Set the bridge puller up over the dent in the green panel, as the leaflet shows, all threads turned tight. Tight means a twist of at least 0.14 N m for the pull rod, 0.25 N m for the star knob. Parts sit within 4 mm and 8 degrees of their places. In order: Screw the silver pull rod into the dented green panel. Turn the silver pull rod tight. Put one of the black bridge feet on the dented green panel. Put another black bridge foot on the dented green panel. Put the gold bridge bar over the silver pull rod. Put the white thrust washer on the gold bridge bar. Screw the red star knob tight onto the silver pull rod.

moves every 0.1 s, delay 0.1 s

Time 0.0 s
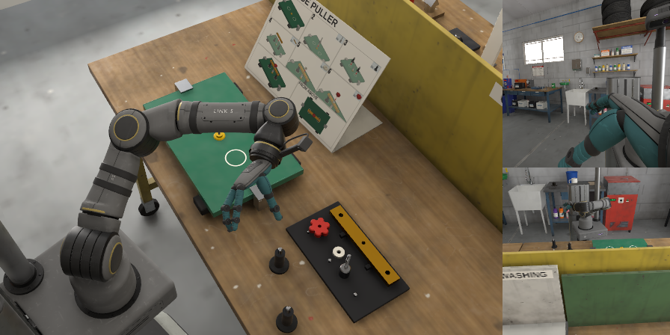C552 R498717388518557420414469459081t513490603i518589604m503590605e435718442

hold
B502504494
B506512480
R500500501 B513524462
B518534446
B522539437
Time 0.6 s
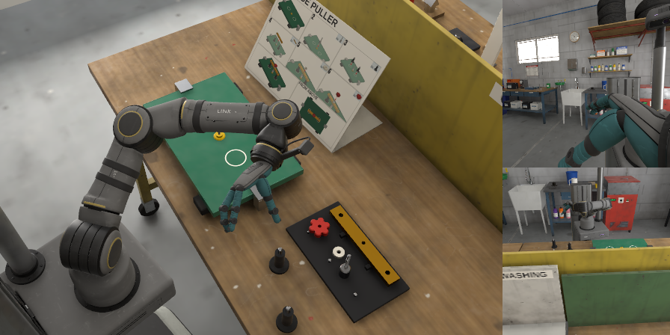C552 R496717388510557419411469467081t513490603i518589604m503590605e438718448

B522538436
B519534444
B513525459
B507513478
hold
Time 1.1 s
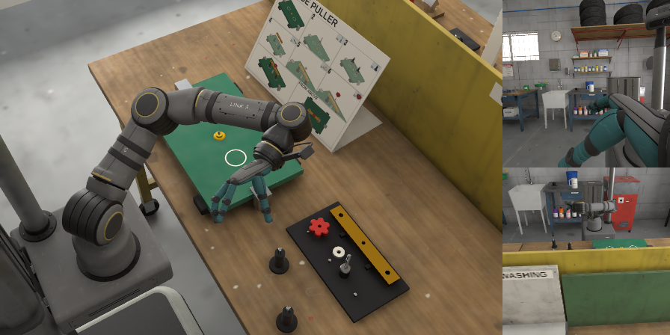C552 R492717389496557418407469483081t513490603i518589604m503590605e445718457

hold
hold
hold
hold
hold
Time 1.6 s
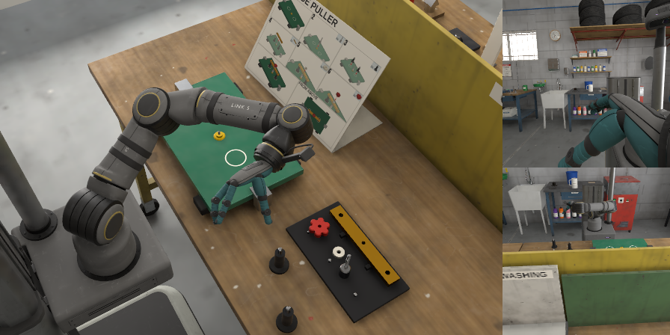C552 R492717389496557418407469483081t513490603i518589604m503590605e445718457

hold
R501498500502498500500
R502495502506494501500
R504489504511488502500e487487500
R505484506516481503500e480481499
R507478509521473504500e473474497
R508473510526466506500e465468493
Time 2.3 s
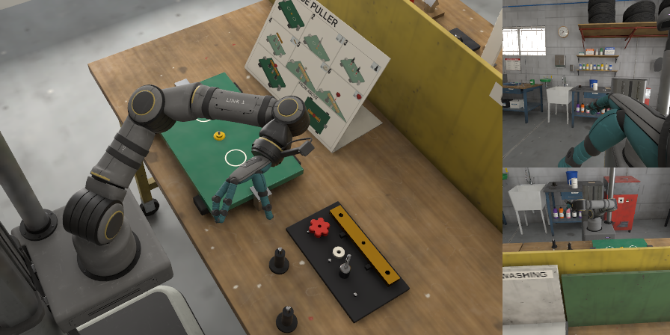C552 R494714390505566425410470468081t513490603i518589604m503590605e441713457

R509469511529458508500e459462487
R510466509530450509500e455458480
R511464507530442511500e452456471
R513465504528435511500e453456461
R516468499524430511500e456457450
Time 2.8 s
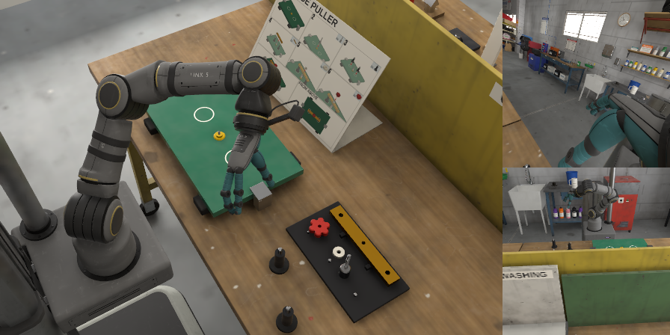C552 R498703395529589466448484416081t513490603i518589604m503590605e425698449

R520474493520426510500e463461440
R526483487515424509500e473465432
R533494482510424506500e485471426
R542508480506425503500e498479423
R550524479502428501500e511487424
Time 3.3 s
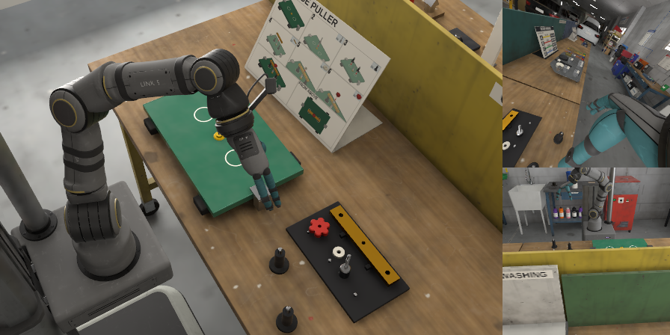C552 R506695394524596517540506408081t513490603i518589604m503590605e414685425

R558541482498432499500
R563557486495437497500e535503435
R565571493492442495500e544510444
R564582501490446495500e550516456
R561590509488452495500e553521467
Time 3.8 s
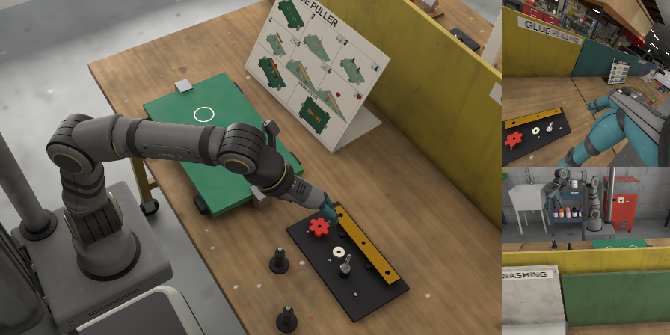C552 R526712388505596527595503469081t513490603i518589604m503590605e426685400

R555593515486457496500e553524476
R547592519486462496500e550525485
R538587521486466496500e545525492
R529578521487471497500e539523497
R522566519488476497500e531520501
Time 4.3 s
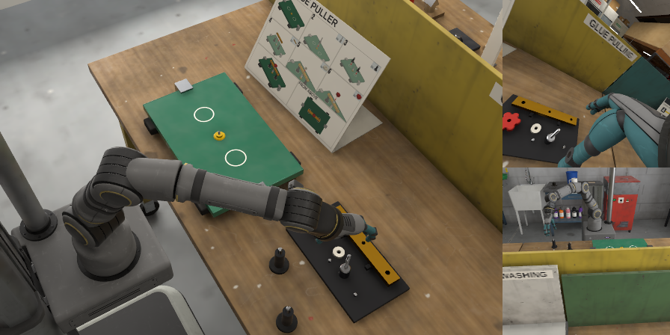C552 R545745393499599511598498522081t513490603i518589604m503590605e445694394

R515552515490482498500e524516502
R510536511493488498500e516511503
R505521507496493499500
hold
hold
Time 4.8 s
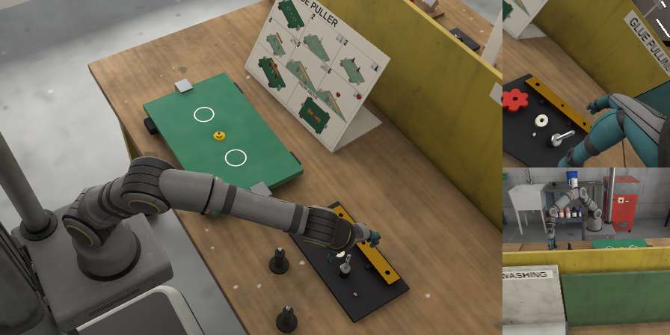C552 R550762398500600501591500541081t513490603i518589604m503590605e452699395

hold
hold
R500509500t500501500i500499500m500499500
R500518500t500506501i500494501m500493500
R500526499t500511501i500489501m500488500
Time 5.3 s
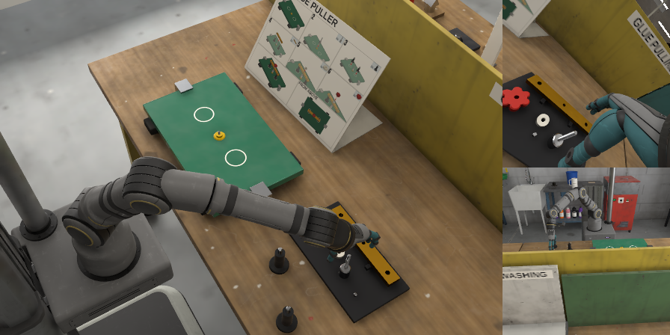C552 R550765398500600500591500542081t513492604i518586605m503588605e452699394

R500530500t500515501i500486501m500488500
R500531500t500513500i500488500m500488500
R500533500t500511500i500489500m500488500
R500533500t500506500i500490500m500489500
R500531500t500510500i500496500m500498500
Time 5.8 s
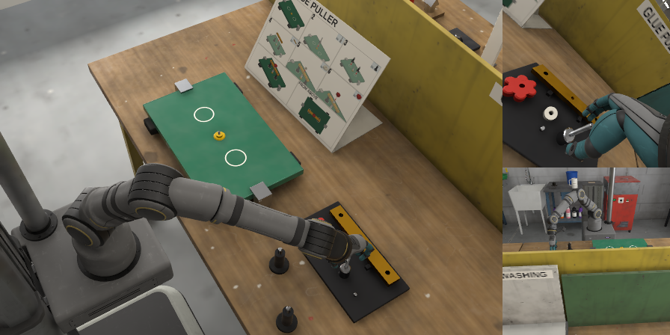C552 R550776398500600500591500542046t513510605i518567606m503568605e454702392

R500528500t500501500m500499500
R500523500t500501500i500497500m500499500
R500515500t501512498i500488498m500493499
Rt500502500i500498500m500498500
Rt500507499i500497499m500497499
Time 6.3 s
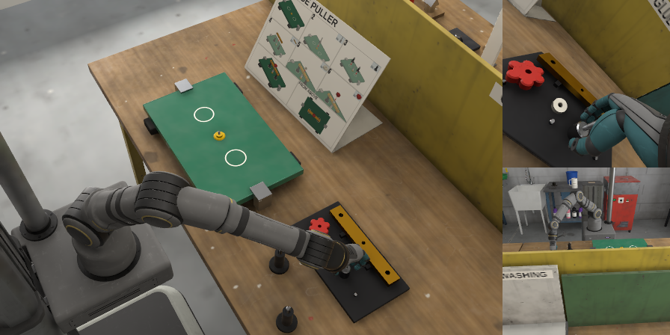C552 R550784398500600500591500542030t513519604i518559605m504563605e457705391

Rt499496500i500505500m500501500
Ri500504500
hold
Rt500502501i500498501m500498501
Rt500504500i500496500m500496500
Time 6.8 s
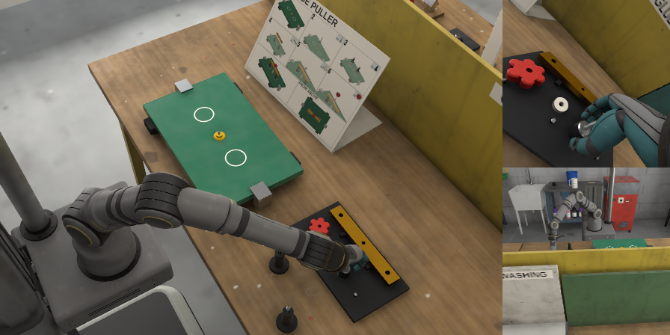C552 R550785398500600500591500542036t512516604i518564605m504564605e457705391

Rt500505500i500495500m500495500
Rt500505500i500495500m500495500
Ri500495500m500495500
Rt500503500i500495500m500495500
Rt500499500i500495500m500495500
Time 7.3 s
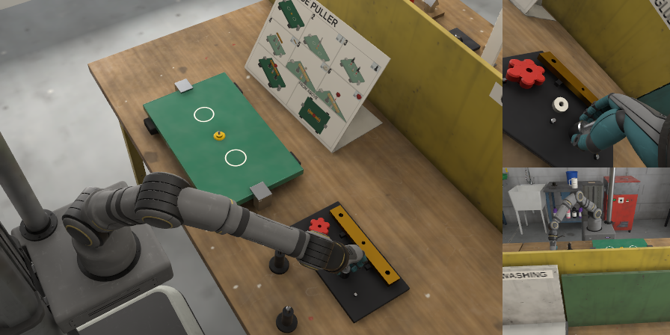C552 R550785398500600500591500542022t513522605i518556605m504556605e457705391

Ri500497500m500495500
Rt500503499m500499499
Rt501511498i500496499m500499499
Rt501517495i500492497m500498498
Rt502517495i499490496m500496498
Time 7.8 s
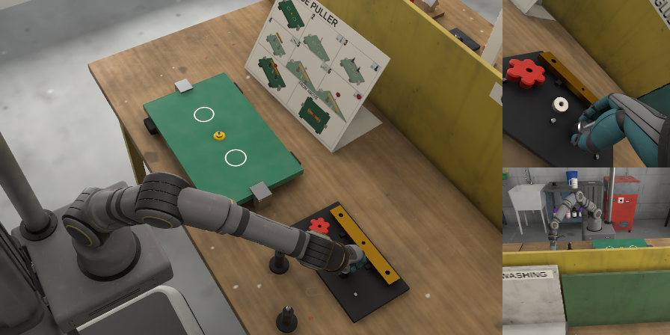C552 R550785398500600500591500542019t513523604i518554605m503555605e457705391

R500499501t501516495i499489496m500494498
R500492501
R499484502500499500500
R494476508500496500500
R488473516500493500500
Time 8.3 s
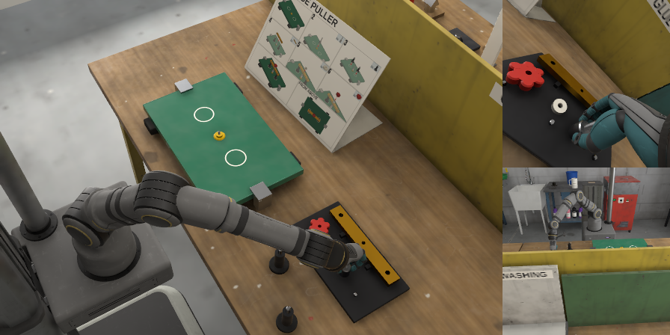C552 R549781398500600500590500543018t513524604i518554605m503554605e456703391

R480472527500488500500
R473474536500485500500
R466476545500481500500
R461478551500478501500
R457481555500476501500
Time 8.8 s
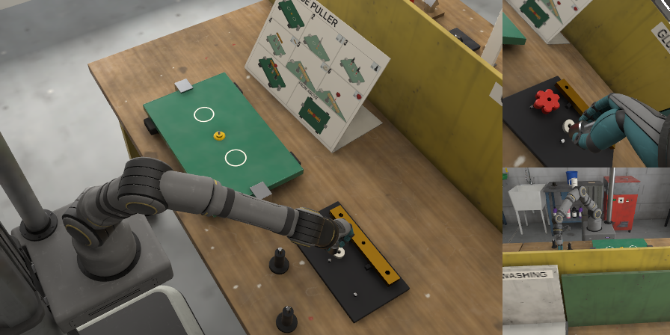C552 R540772411501600500581499559018t513524604i518554605m503554605e448696394

R455483558500475501500
R454486559500474501500
R454488560500474500500
R454489560500474500500
R454491561500474500500
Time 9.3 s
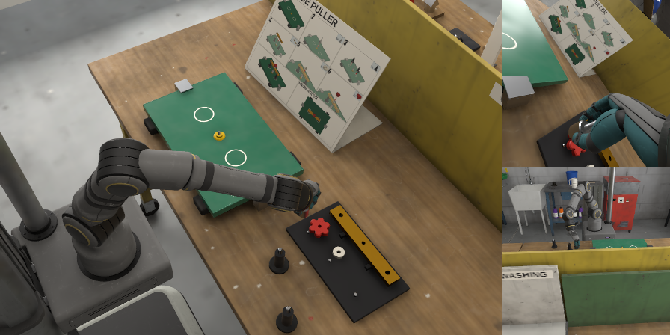C552 R523767433500600500558500582018t513524604i518554605m503554605e439690400

R456492562500474501500
R458493564501474501500
R461494566501474501500
R463495567501474501500
R462496566500475501500
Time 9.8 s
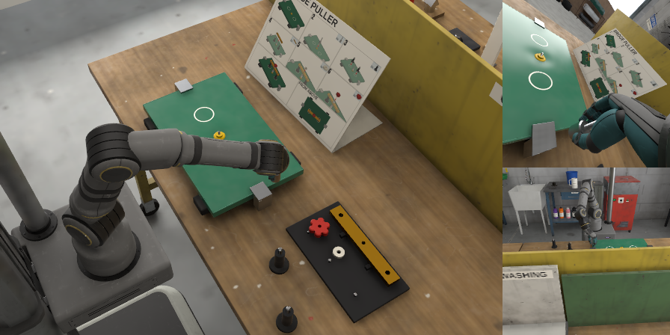C552 R507764457500600500528500596018t513524604i518554605m503554605e436688405

R460497565500475500500
R457498563500475500500
R454499560501475500500
R453501556501476500500
R453502551501477501500
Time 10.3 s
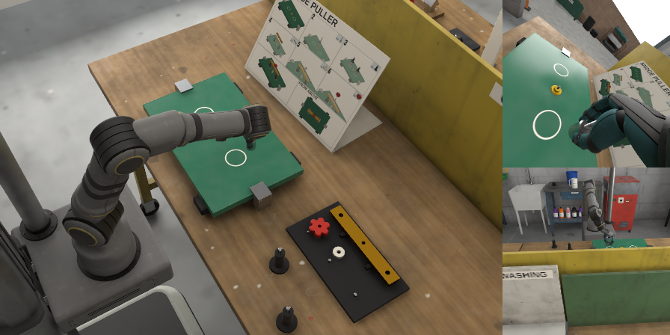C552 R492764480500600500496500600018t513524604i518554605m503554605e438688410

R455503545500478500500
R459505538500480500500
R465507531500483500500
R472509523501487500500
R481508515501491501500
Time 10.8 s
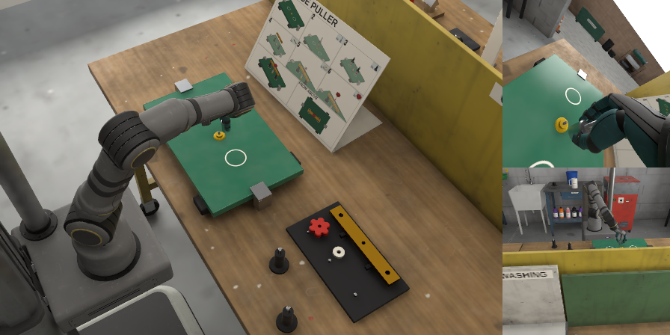C552 R477766494500600500471500596018t513524604i518554605m503554605e442690414

hold
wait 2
R500499500500500500500
hold
R500500499
R500504498501500499500
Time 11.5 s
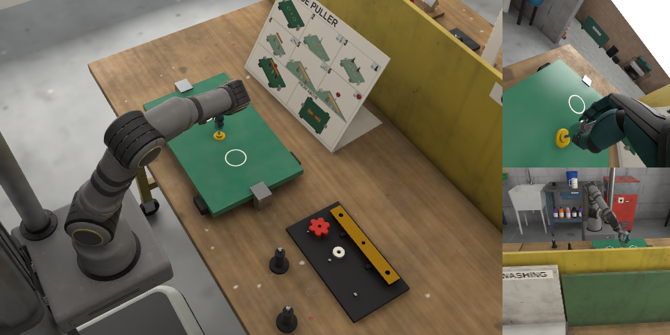C552 R474768497499600500467500594018t513524604i518554605m503554605e443691415

R499509498
R499511498502500499500
R499511498501500499500
R500509499
R500508499
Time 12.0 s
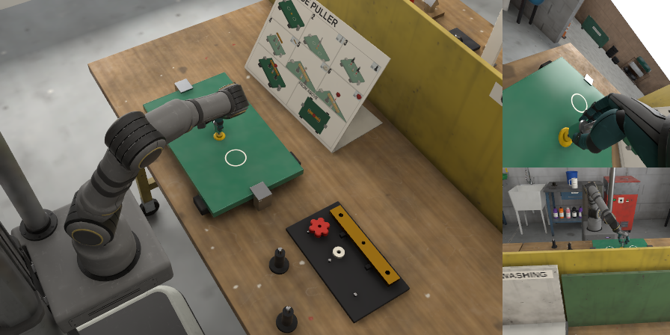C552 R473771496501600502467499594018t513524604i518554605m503554605e443691414

R500507500
R500506499
R500505500
hold
R500501500
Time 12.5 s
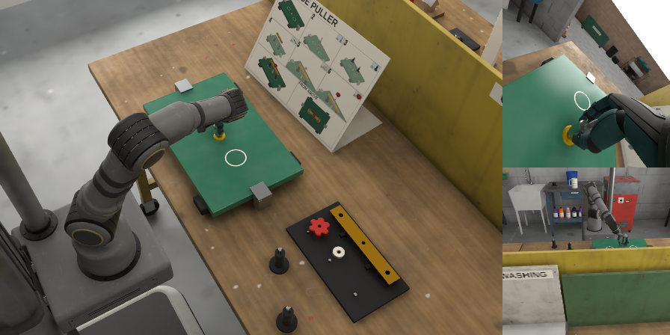C552 R474773496501600502467499594018t512523604i518553605m503554605e445692414

hold
hold
R500500500500507500500
R500500500500515500500
R500500500500529500500
R500500501500541500500
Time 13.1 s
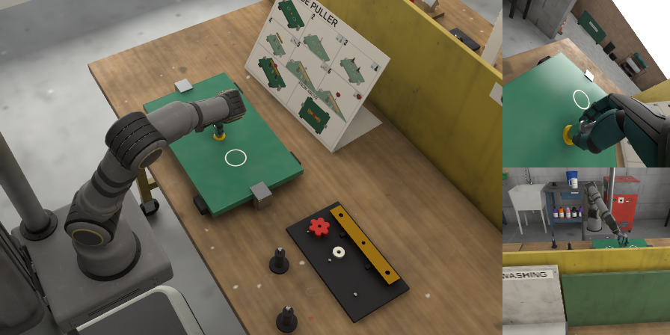C552 R474773496501600501478499598018t512523604i518553605m503554605e442690414

R500500501499548501500
R500501500499550501500
R500501500499550500500
R500500500500546500500
R500500500501542500500
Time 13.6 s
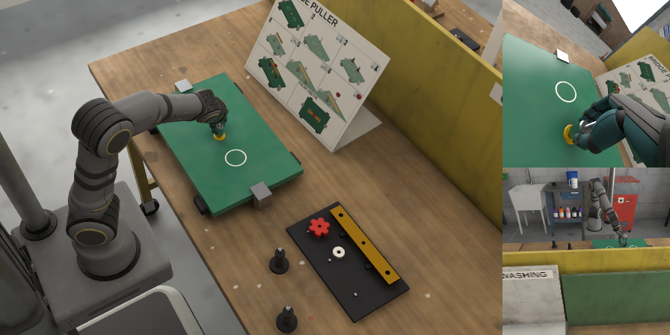C552 R474774496501600498539501592018t511524604i518554605m503555605e426685418

R500500500502539500500
R500500500501537500500
R500500500500540500500
R501500500500545500500t504514497m501493498e493502515
R501500500500552499500
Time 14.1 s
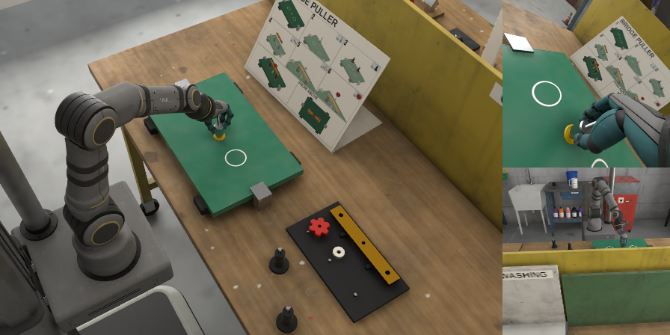C552 R474774496499600499578502562018t510525604i518554605m503556605e421685421

R502500500500560498500
R502500500500567498500
R502500500500573498500
R501500500500576498500
R500500500499577499500
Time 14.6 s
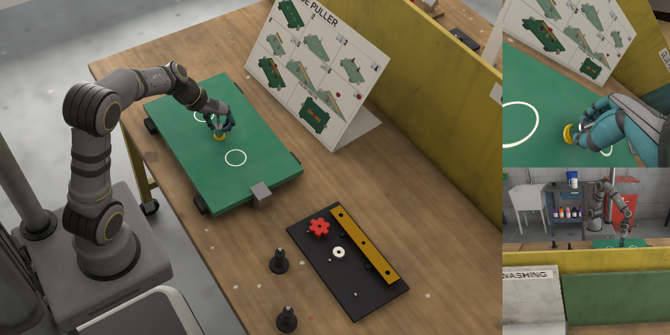C552 R474773497499600501599501483018t512524604i518554605m504555605e423689434

R500500499499577499500t504515495
R500500499499577500500
R499500499499577500500
R499500499499577500500
R499500499499577500500
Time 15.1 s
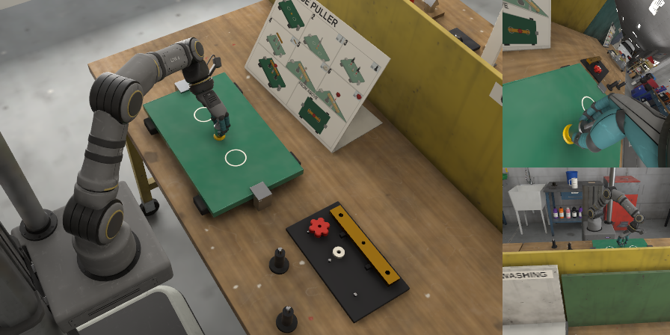C552 R475773496500600501540501408018t514524604i518554605m504554605e430701451

R499500500499571500500
R500500500499562501500
R500500500499544501500t500515496
hold
hold
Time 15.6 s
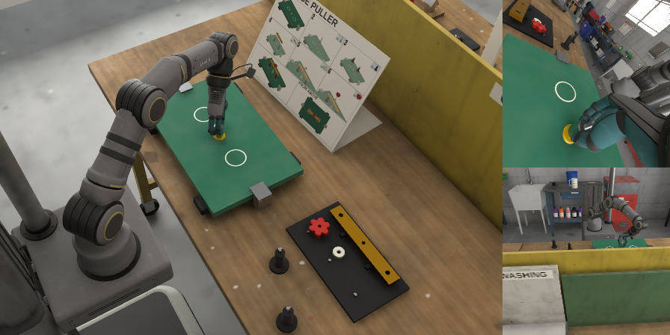C552 R474773496500600500468500405018t514524604i518554605m504554605e438712458

hold
hold
hold
R500500500500497500500t500513496i499490497m500495498
R500500500500491500500t500505499i500496499m500498499
R500500500500478500500t500499500i500501500m500501500
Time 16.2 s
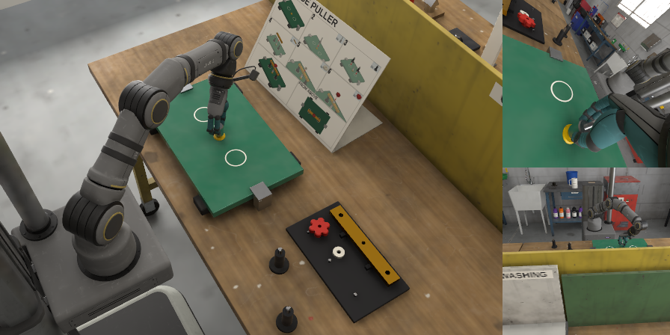C552 R475773496500600500465500406018t514524604i518555605m504554605e439712458

R500500500500463500500i500501500m500501500
R500500501500447500500t499498500i500501500m500502500
R500500501500436500500t499498500i500501500m500502500
R500499501500429500500t500496500i500503500m500504500
R499498500500425500500t500497500e476459464
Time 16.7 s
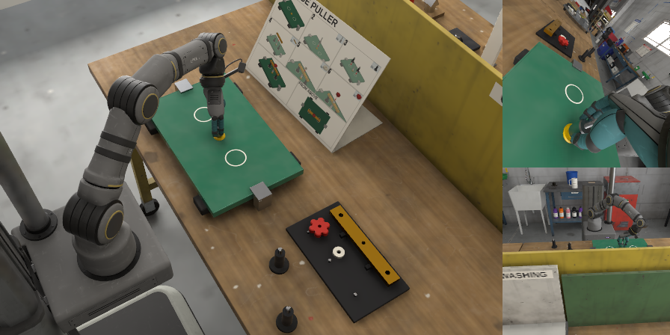C552 R474774496500600500518500402024t514521605i518558606m503557605e431704454

R499498500500423500500
R499498500500423500500
R499499500500423500500t499500500
R498499500500423500500
R498499499500423500500
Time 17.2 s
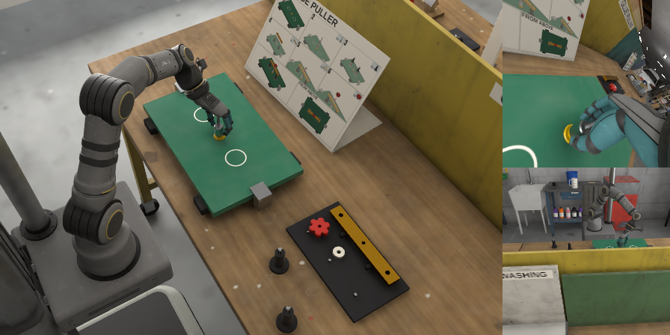C552 R474774497499600500592501460029t514519605i518560606m503560605e424690437

R497499499500425500500
R498499498500432499500
R499499498501441500500
R500499499501448500500
R501498499501454500500
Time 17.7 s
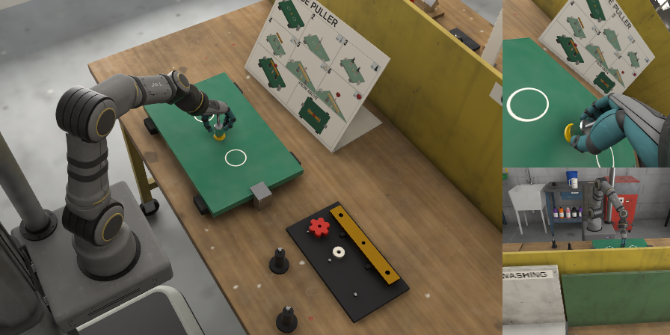C552 R473774496499600499588502547029t513519605i518560606m503560605e420685423

R502498500501459499500
R503498499501462499500
R503498499501464499500m500499500
R502499500501462499500e519502493
R502499501502456500500
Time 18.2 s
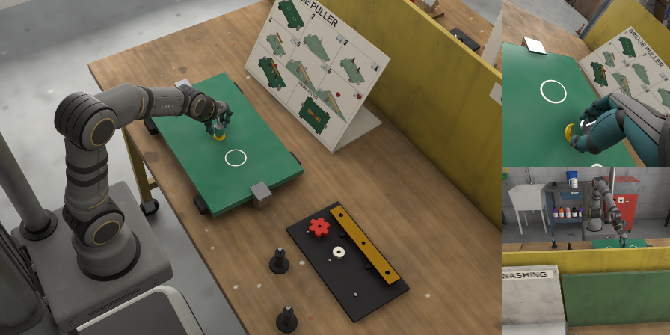C552 R473774496499600498553502585029t513519605i518560606m503560605e423685420

R501498501502449500500
R501497501502441501500
R501497500502433501500
R502498500502427501500
R502499498502424501500
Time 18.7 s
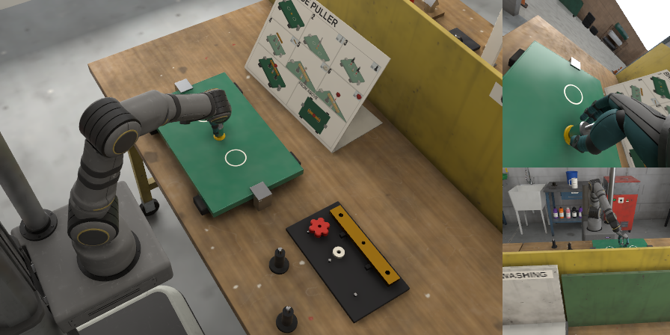C552 R473773496500600499487501599029t513519605i518560606m503559605e438689419

R502500498501423501500
R503500497500423500500
R503501497500423500500t499501500
R503501498499424500500
R502502498499424500500
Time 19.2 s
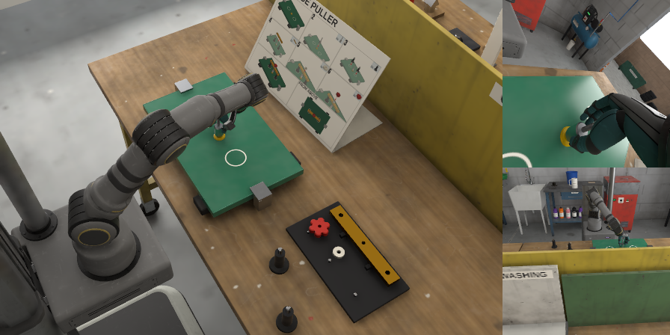C552 R474772496500600501410499543029t513518605i518560606m503559605e457704427

R502502499498424499500
R502502499498430499500
R501501499498440499500
R501500499498457499500
hold
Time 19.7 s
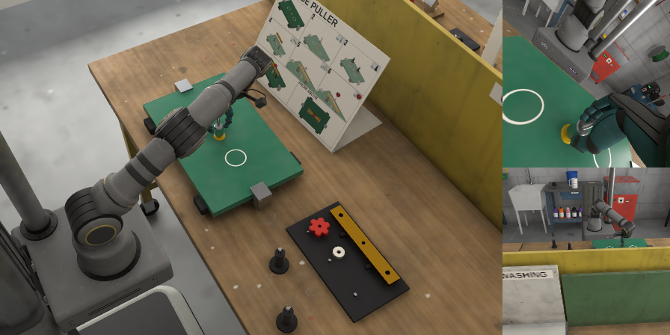C552 R474773496499600501410500457028t513519605i518560606m503559605e459717443

hold
hold
hold
R500500499500499500500
hold
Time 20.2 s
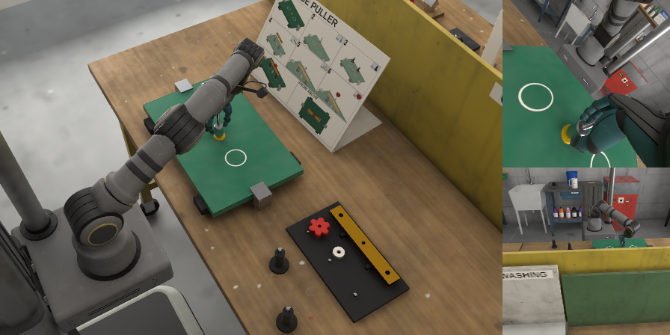C552 R474773496500600500417500443028t513519605i518560606m503559605e458718445

hold
Rt500502500i500498500m500499500
Rt500506500i500494500m500495500
R501500500500501500500m500495500
Rt500501500i500494500m500495500
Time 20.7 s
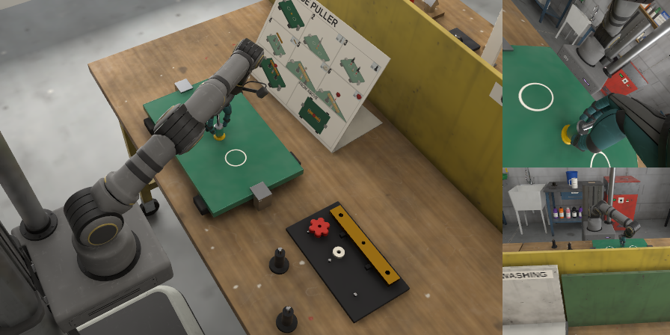C552 R474773496500600500418500443022t513522605i518556606m503556605e458718445

R500500500500502500500i500499500m500494500
R500500499500504500500
R500500499500511500500t500506499i500495499m500499499
R501500499500520500500t501513497i499491497m500499498
R500500499500534500500t501515496i499490497m500497498
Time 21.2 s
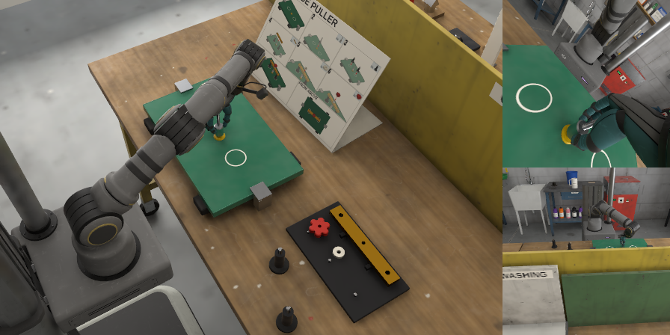C552 R474773496500600500413500451020t512522605i518554606m503553605e459717443

R500499499500547500500
R499499500500559500500
R499499500500567500500t503513497
R499499500500571501500t503514496
R499499500501573501500t503515496i499490497m500496498
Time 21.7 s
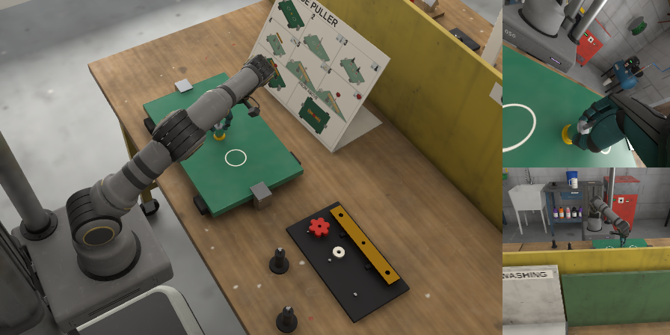C552 R474773496501600500402501519019t512522605i518554605m503553605e459707430

R499499499501573501500
R499499499500574500500t503518495
R499499500500574500500t503519494i500489497
R499499500500574500500
R499499500500574500500m501496499
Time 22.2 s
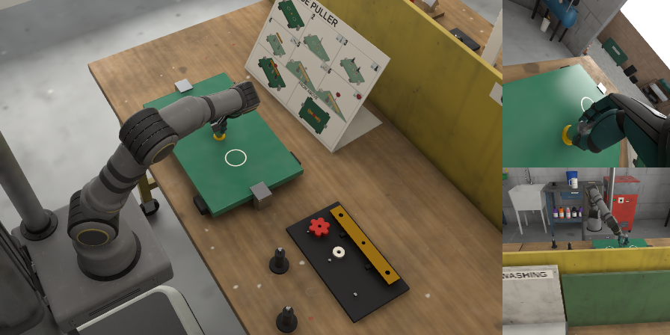C552 R474773496500600499458501591018t510522605i518552606m503552605e444692419

R499499499500572500500
R499500499501563500500
R499500499501553499500t507519494m500495498
R499500500501544499500
R499499500500539499500
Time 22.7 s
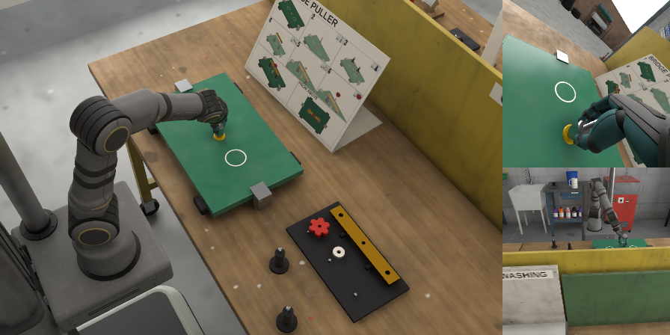C552 R474773496500600499537501593018t511524604i519554606m503554605e426685419

R498499501500536500500t506517495i498487495e478497508
R498499501500535500500
R498499501500535500500
R499499501500537499500
R499499501499545499500
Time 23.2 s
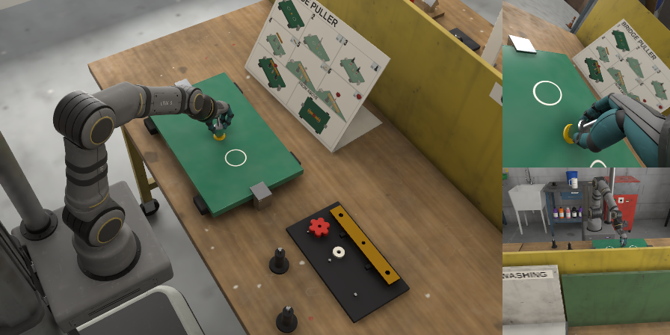C552 R474773496498600500575501566018t512525604i517555606m503555605e420684421

R500499502499556498500t505515495m501492497
R501499502499565498500
R501499502499571497500
R501499502499573497500
R500499501499573498500
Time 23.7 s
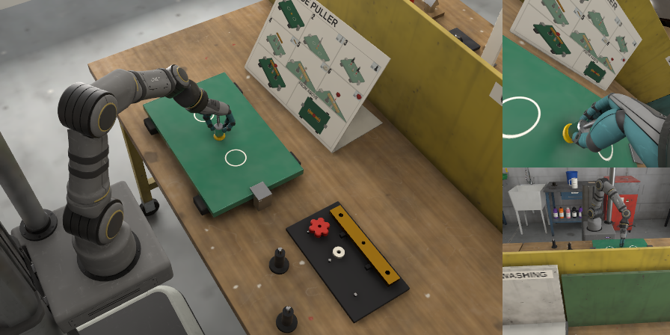C552 R474773496498600501600502493018t513524604i517555606m503554605e421687432

R500499501499573499500
R500499501498573499500t503516495m500495498
R500499501498573500500
R500499501498573500500
R500499500499573500500
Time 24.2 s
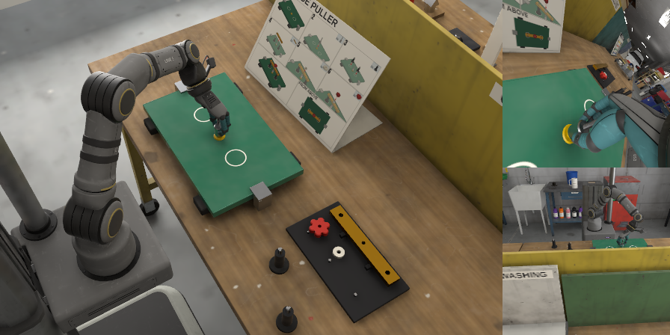C552 R474773496500600501553501415018t513524604i517555605m503553605e427699450

R500499500499573500500
R500499500499567500500
R500499500499558501500
R500499500499540501500t502516495
R500499500499524501500
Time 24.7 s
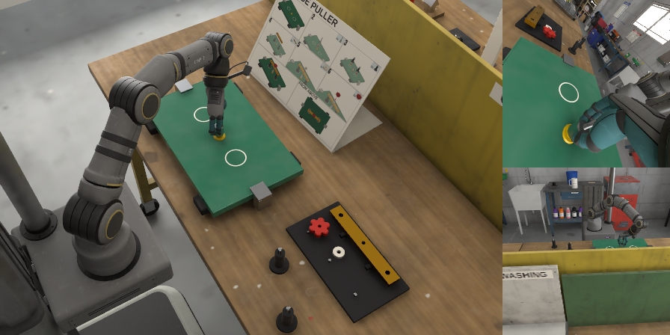C552 R474773496500600501473501404018t513524604i517555605m503553605e436711458

hold
hold
hold
hold
R500499500500496500500t501513497i500489497m501496499
R500499500500491500500t500505499i500496499m500498500
